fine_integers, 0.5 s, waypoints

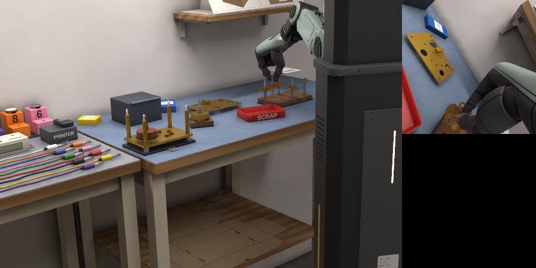R 634 26 107, 32 -17 -93, 75 65 14, 0, tips 20 44 148, 22 66 149, 8 54 76, -14 52 67. Base. Camera -1268 537 510, 95 -14 -29, -15 -99 -4
63366,2559,10685,11812,25084,-235,0,1958,4443,14751,2204,6560,14940,796,5407,7557,-1364,5213,6721,0,0,0

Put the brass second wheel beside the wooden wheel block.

65189,-126,9838,11791,25005,-218,0,2146,5737,14327,2403,5271,14444,791,5351,7621,-1363,5222,6724,-5,-1,-5
